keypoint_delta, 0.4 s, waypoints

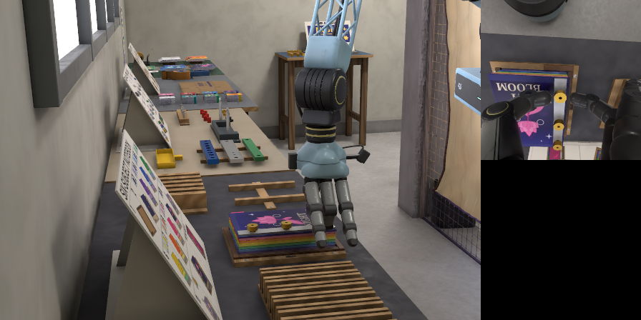R 152 461 1215, 0 100 -1, 15 -1 -99, 30, tips 0 -28 158, 30 119 162, 0 25 160, -30 121 160. Camera 526, -1 26 97, 100 2 0

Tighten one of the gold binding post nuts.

R499457500500500505502500496t500500500i500506494m500500500r500503497
